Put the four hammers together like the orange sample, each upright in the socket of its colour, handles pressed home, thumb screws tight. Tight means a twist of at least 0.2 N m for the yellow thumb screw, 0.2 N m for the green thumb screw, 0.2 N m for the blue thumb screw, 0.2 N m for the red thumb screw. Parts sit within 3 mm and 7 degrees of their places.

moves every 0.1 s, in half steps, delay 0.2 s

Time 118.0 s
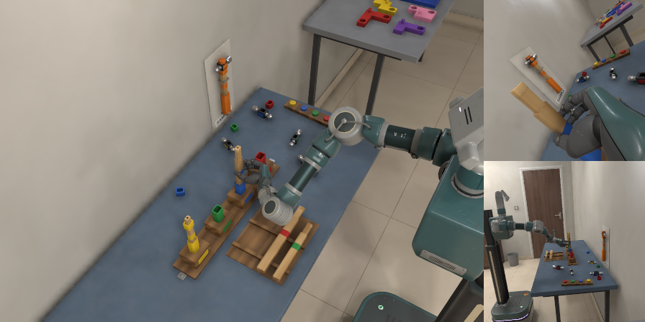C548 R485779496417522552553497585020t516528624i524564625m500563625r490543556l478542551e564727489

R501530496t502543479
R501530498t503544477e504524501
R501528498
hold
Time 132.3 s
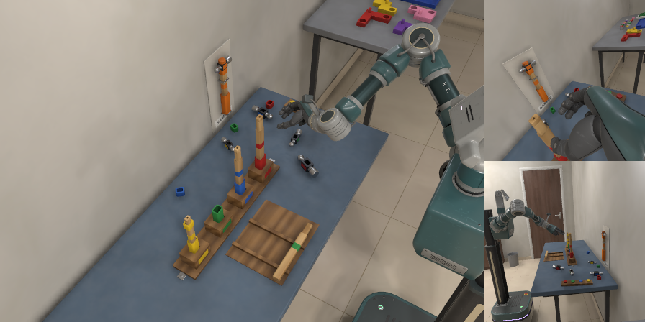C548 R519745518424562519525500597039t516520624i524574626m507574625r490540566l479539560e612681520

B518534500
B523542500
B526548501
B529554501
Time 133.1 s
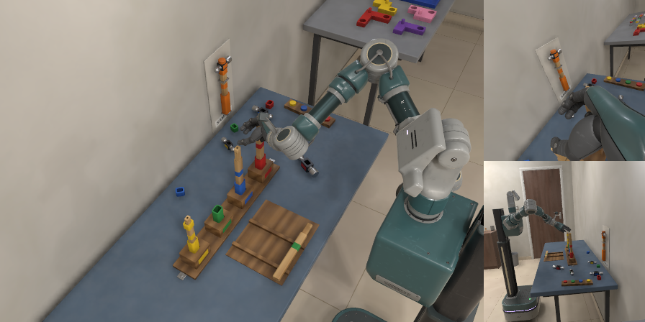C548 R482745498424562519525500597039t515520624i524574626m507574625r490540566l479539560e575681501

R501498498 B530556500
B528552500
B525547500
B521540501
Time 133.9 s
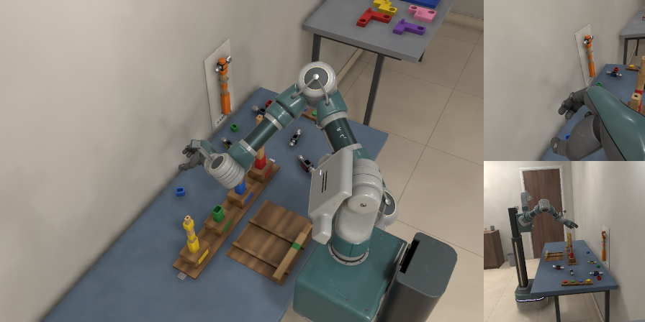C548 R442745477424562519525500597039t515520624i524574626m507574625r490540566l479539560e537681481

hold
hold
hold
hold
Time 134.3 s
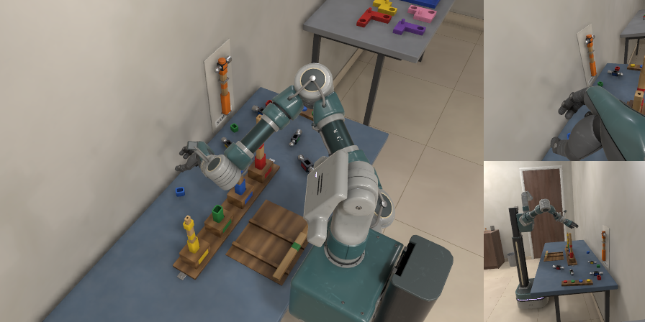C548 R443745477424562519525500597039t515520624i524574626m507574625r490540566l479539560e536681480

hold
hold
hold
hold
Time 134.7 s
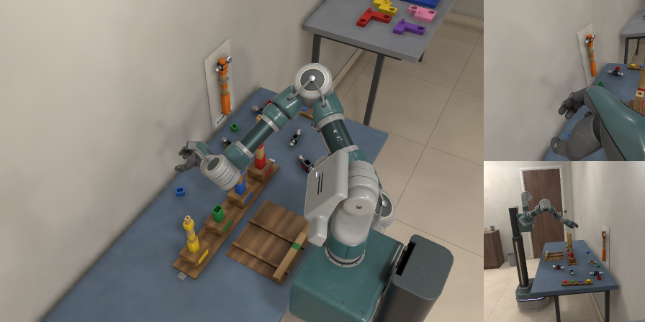C548 R442745477424562519525500597039t515520624i524574626m507574625r490540566l479539560e536681480

R497510505499500498500
R492526515498498494500
R486548531497492482500e503540518
R479566543494486471500e501546518
R477578552494482462500e496546516
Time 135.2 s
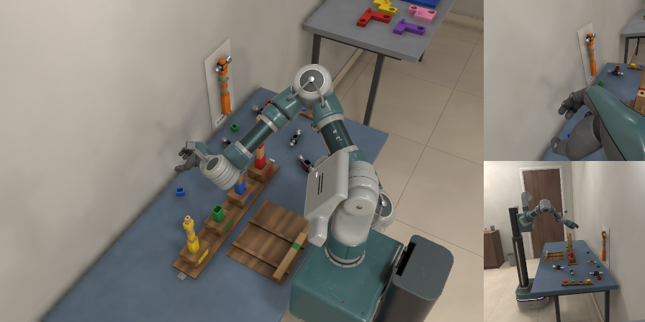C548 R441749479426565518523500597039t515520624i524574626m507574625r490540566l479539560e535685481

R475582551495480458500e482546509
R474584549496480455500e472552506
R474586547498480455500e460554499
R473588545500478454500
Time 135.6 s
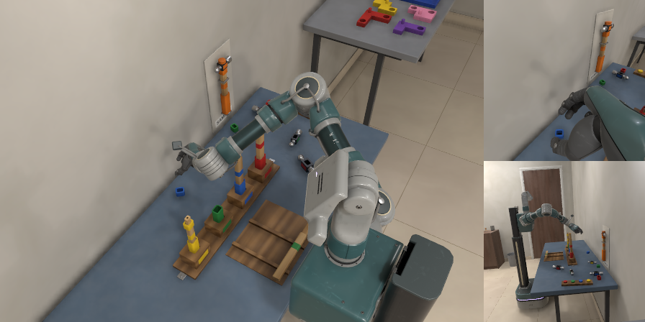C548 R437767490445584506511500599039t515520624i524574626m507574625r490540566l479539560e532695484

R472590543500478454500
R472590541502480456500
R471588539505482457500e426570465
R476580532504484463500e434580464
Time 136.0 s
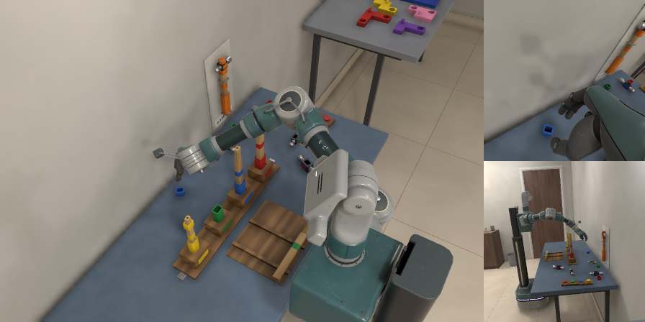C548 R432787499475597498495501600039t515520624i524574626m507574625r490540566l479539560e519705480

R484570523505488472500
R493550512
R499528504503498495500
R502512499502500499500
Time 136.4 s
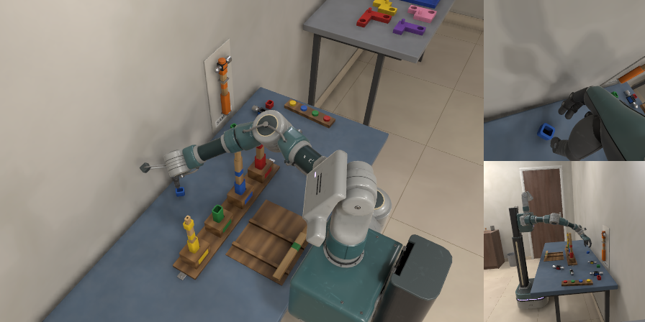C548 R428803506500600499485501599039t515520624i524574626m507574625r490540566l479539560e508718473

hold
hold
hold
hold
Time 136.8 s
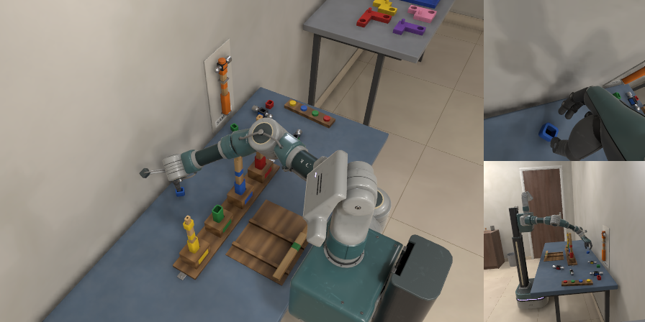C548 R428806506500600500484500599039t515520624i524574626m507574625r490540566l479539560e507720472

hold
R501496498
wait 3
R501514496
R500530494500502500500
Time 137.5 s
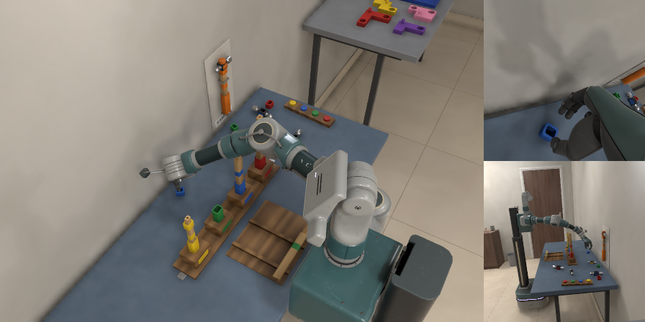C548 R428806506500600500484500599039t515520624i524574626m507574625r490540566l479539560e507720472

R502542491
R500544492t500502500i500497500m500497500
R501536496t500503500m500498500
R501524498t500509499i499495499m500496499r500500498l500501498
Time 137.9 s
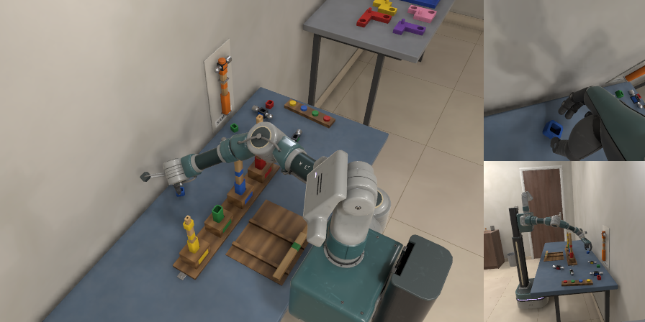C548 R428813506500600500485500599039t515520624i524574626m507574625r490540566l479539560e506725470

R501510498t499501500i500499500m500499500r500500501l500501500
Rt500505499i500496499m500497499r500500499l500500499
Rt500497501i500501501m500500501r500500501l500500501
Rt500501500i500498500m500498500
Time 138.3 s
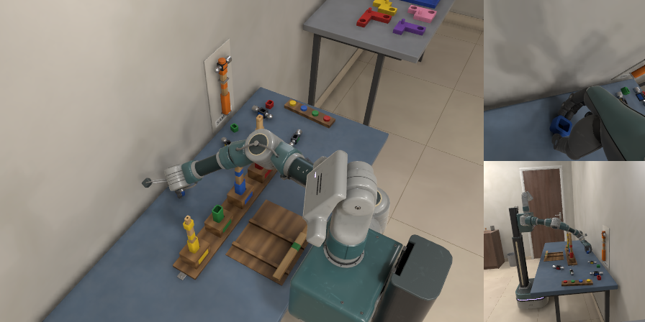C548 R428817505500600500485500599030t515525624i523570625m507570625r490540566l478539559e505727469

Rt500502501i500496501m500496501
Rt500504500i500494500m500495500
Rt500504500i500494500m500495500
Rt499500500m500495500
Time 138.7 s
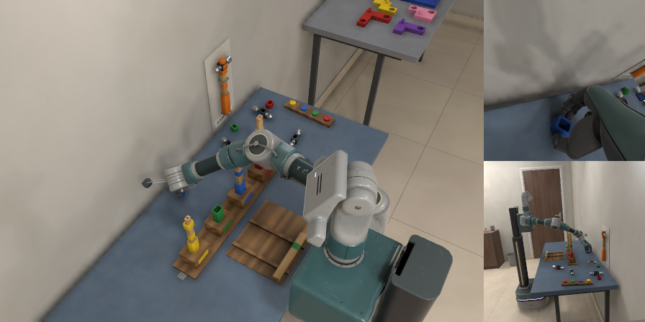C548 R428817505500600500485500599026t515526624i524567626m507567625r490540566l478539559e505727469

Rt500505499i500497499m500498499
Rt501512497i499495498m499496498r500500498l501500498
Rt502519494i499493497m499494497r500500497
Rt502519494i499492497l501501497
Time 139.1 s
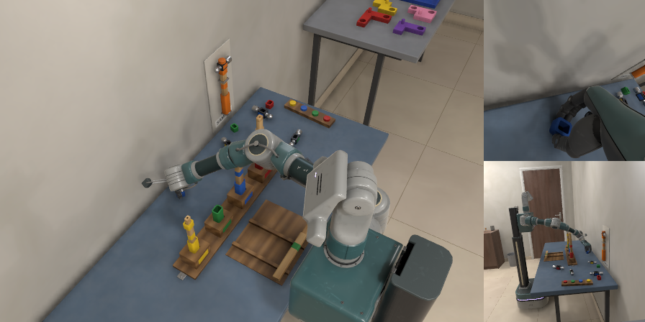C548 R428817505500600500485500599023t515526625i524563626m507564625r490540566l478539559e505727469

Ri499491497m500493497r500500497
Rt501517495i499490497m500492497r500500497l501500498
Rr500500497l500500498
Rr500500497l500500498
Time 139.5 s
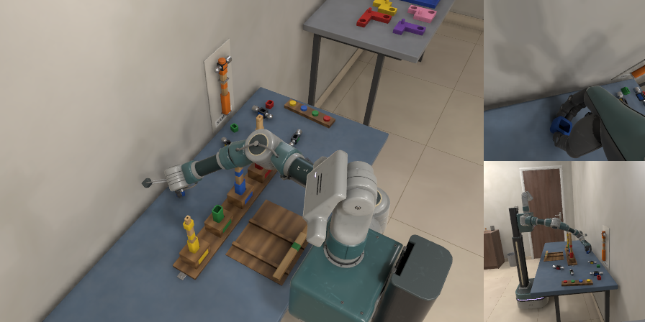C548 R428817505500600500485500599021t515529624i524564625m506565625r490540562l479540556e505727469

R501494498
R503482497r500501497l500501498
R505462495
R509434489501492498500
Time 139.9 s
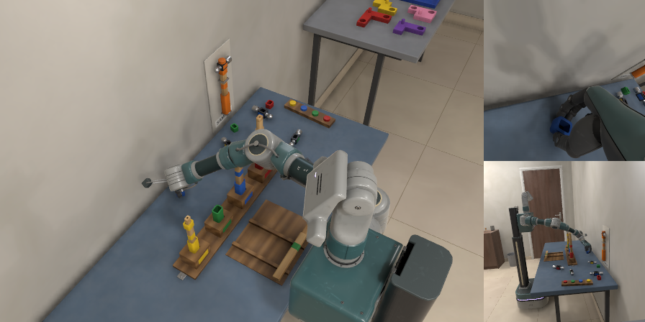C548 R428817505500600500485500599021t515529624i524564625m507565625r490540559l479540554e505726470

R514408484501484496500t502517495r499501498l500501498
R516392481501472496500
R514390477503464495500
R513390478502460493500
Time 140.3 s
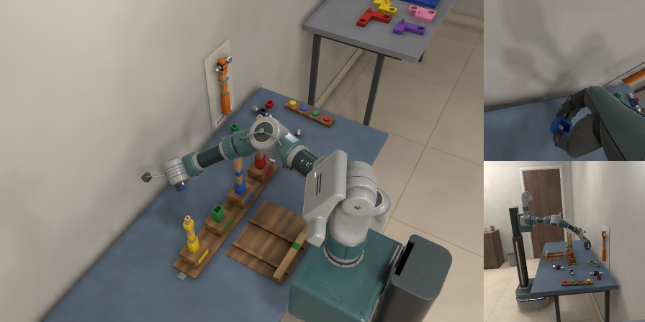C548 R430802503502600501478500597021t515529624i524564625m507565625r490542557l478542552e512713476

R510390476502458493500
R506388478502456493500
R504388478504456493500
R502388479505458495500e538446504
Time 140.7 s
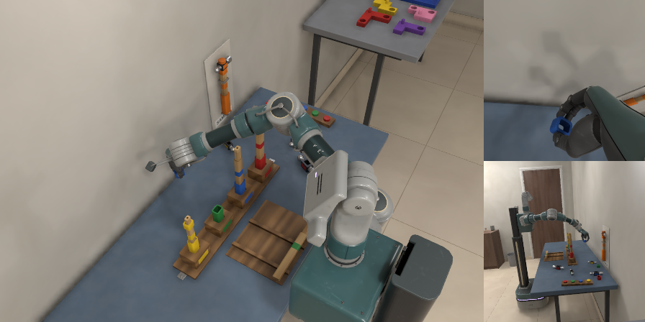C548 R433779499505600504450499586021t515529624i524564625m507565625r490542556l478542551e523699481

R500392477503458495500e534452501
R499402482503464495500
R498416484503470497500
R499438488504480499500
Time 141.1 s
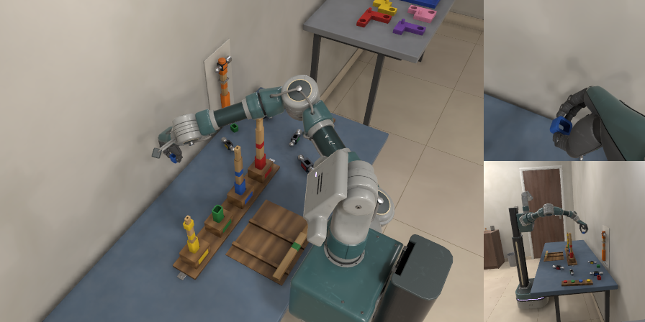C548 R433756496507599508426500567021t515529624i524564625m507565625r490542556l478542551e530688481

R499462490502488499500
R500482494
hold
hold
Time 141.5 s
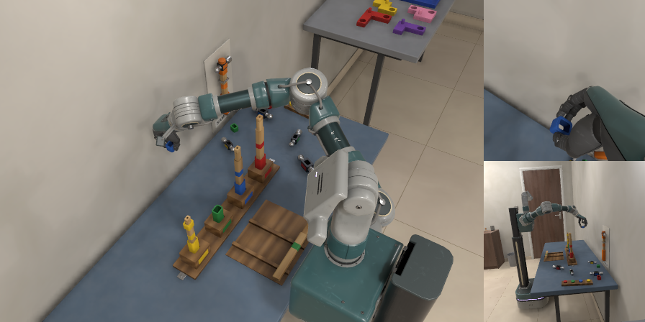C548 R432744494507599511418500557021t515529624i524564625m507565625r490542556l478542551e533686481

hold
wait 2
R501502496
hold
hold
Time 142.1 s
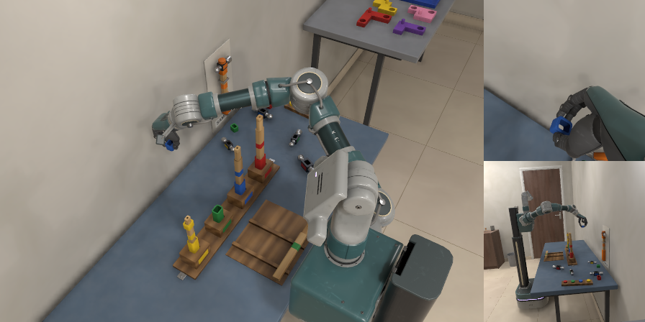C548 R432744494507599511418500557021t515529624i524564625m507565625r490542556l478542551e533686481

hold
B497498500
B490491500
B480481500
B470471500
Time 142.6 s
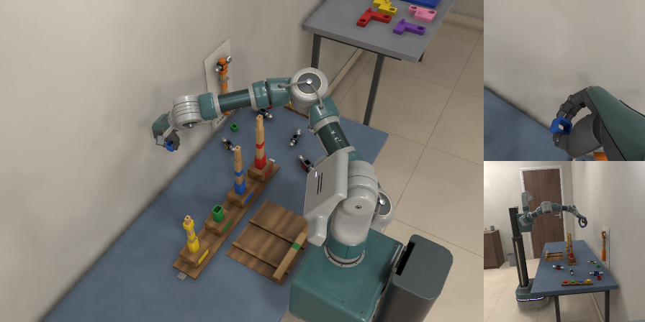C548 R433745494507599511418500557021t515529624i524564625m507565625r490542556l478542551e534686481

B462464499
B456459500
B453457500
B454457500
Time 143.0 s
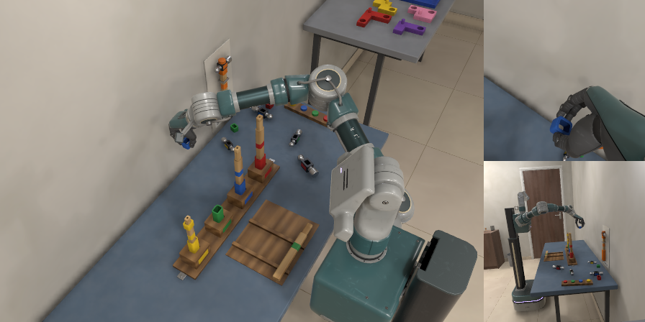C548 R451744497507599511418500557021t515529624i524564625m507565625r490542556l478542551e555686485

B457460500
B462465500
B469472500
B479481500
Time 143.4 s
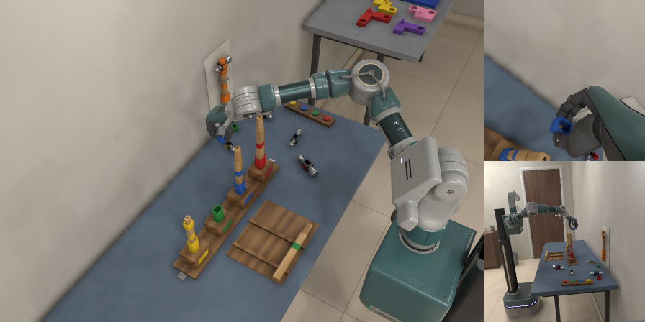C548 R477744501507599511418500557021t515529624i524564625m507565625r490542556l478542551e579686488

B490490500
hold
hold
hold
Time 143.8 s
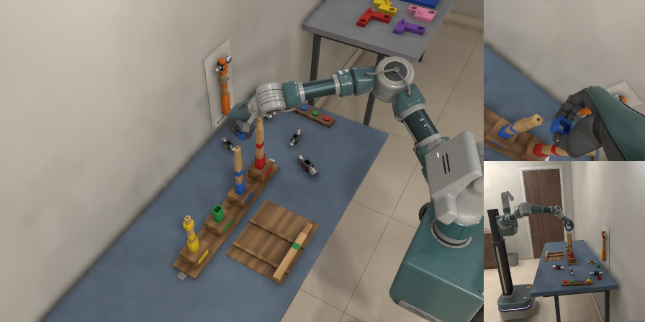C548 R488744503507599511418500557021t515529624i524564625m507565625r490542556l478542551e587686490

R506496498500500500500
Rt503517495i498490497r500501500
hold
hold
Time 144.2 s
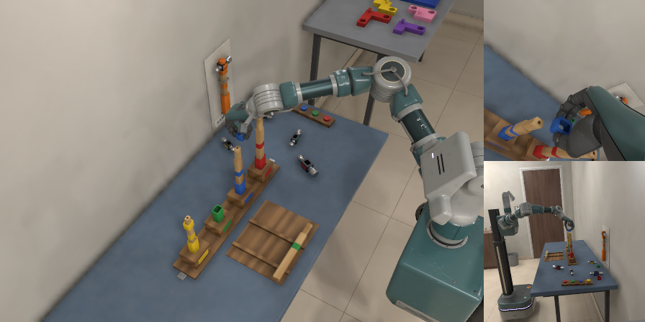C548 R487745503507599511418500557021t515529624i524564625m507565625r490542556l478542551e587686490

hold
R500492492505500505500
R498484486510500512500
R493478469517500518500
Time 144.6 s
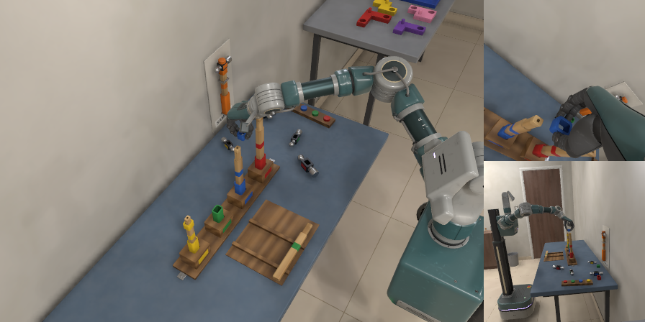C548 R487744503507599511418500557021t516529624i524564625m507564625r490543556l478542551e588685490

R489484453522498521500
R487504454522496519500
R493526467517494516500
R497534482509496510500
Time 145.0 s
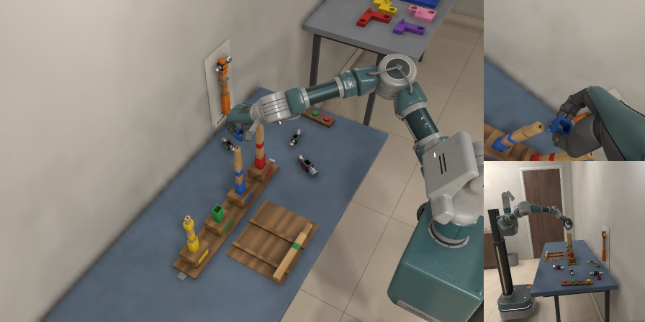C548 R485742496492596525418479554021t516529624i524564625m507564625r490543556l478542551e589683489

R500524494
R501510496
R501502496
hold
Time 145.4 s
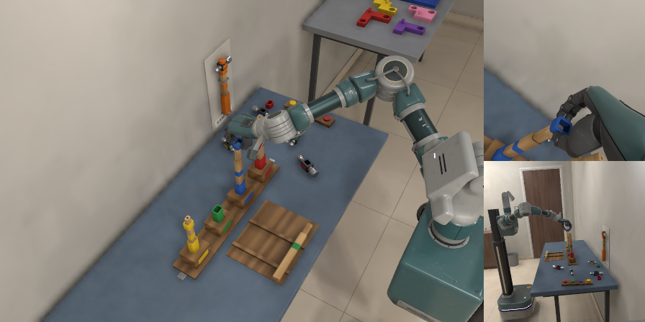C548 R484747494488595529419474552021t516529624i524564625m507564625r490543556l478542551e588686490

hold
Rt501517495
hold
R499498498
hold
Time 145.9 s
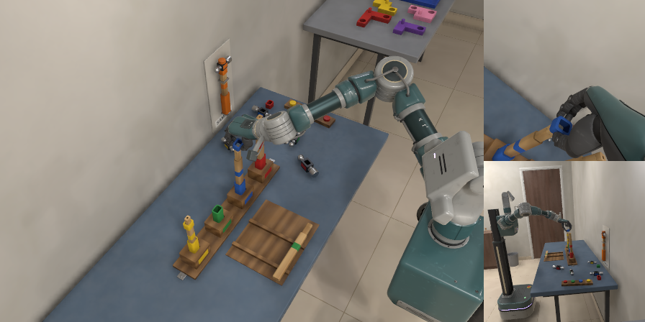C548 R484747494488595529419474552021t516529624i524564625m507564625r490543556l478542551e588686490

R499498498
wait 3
R499502498
R499504498499500498500
R499506498499502496500
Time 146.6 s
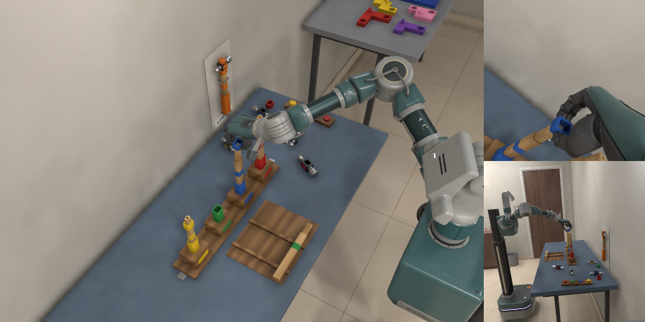C548 R484747494488595529419474552021t516529624i524564625m507564625r490543556l478542551e588686490

R499506496
R499506496
R499506498
R501504502
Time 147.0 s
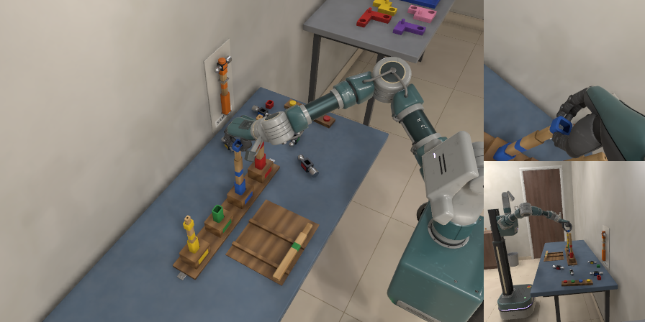C548 R483749494490595528419476553021t516529624i524564625m507564625r490543556l478542551e587686490

R501502504
R499500504
R499500504499500498500
R499500504493500496500
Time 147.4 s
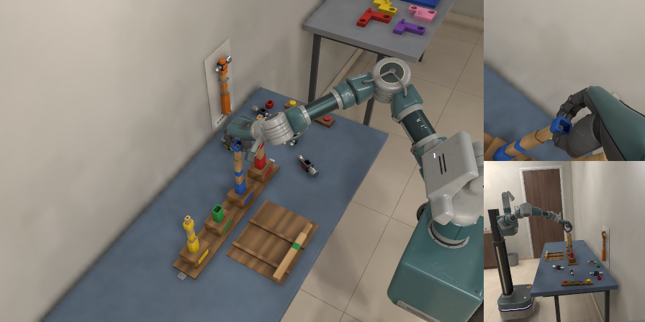C548 R483749495490595528419475553021t516529624i524564625m507564625r490543556l478542551e587687490

R499500502486500496500
R499500502482500495500
R499502502481500493500
R499502502481500493500t500517495
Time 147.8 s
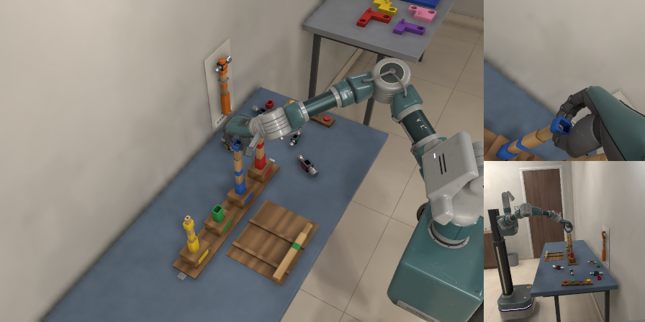C548 R483750496493598520418483554021t516529624i524564625m507564625r490543556l478542551e587687490

R498502501481500493500
R498500501481500493500
R500502500482500495500
R501504498489500497500
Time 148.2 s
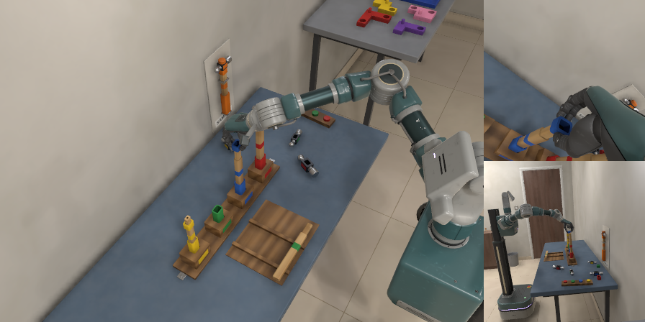C548 R483751497499600505417497556021t515529624i524564625m507564625r490543556l478542551e586689490

R503506495
R501508496
R501510496
R501510498
